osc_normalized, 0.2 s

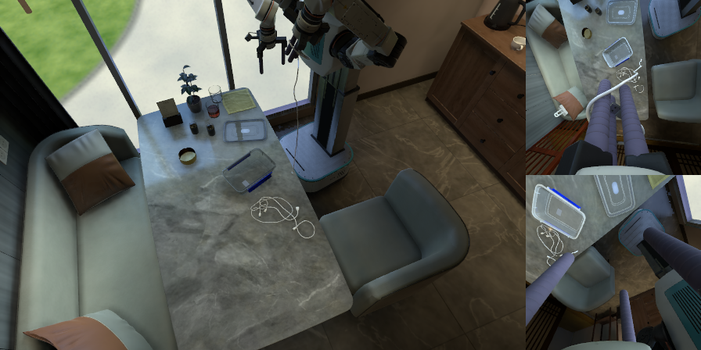R 428 79 1286, 0 0 -100, 0 -100 0, 116. L 528 402 1564, 18 -31 -93, -96 16 -24, 17. Camera 1035 1132 2218, -25 -49 -84, -86 51 -5

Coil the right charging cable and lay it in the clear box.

[0.001, -0.005, 0.000, 0.000, 0.000, 0.000, -1.00, -0.012, 0.033, -0.042, 0.380, -0.046, -0.263, 0.81]
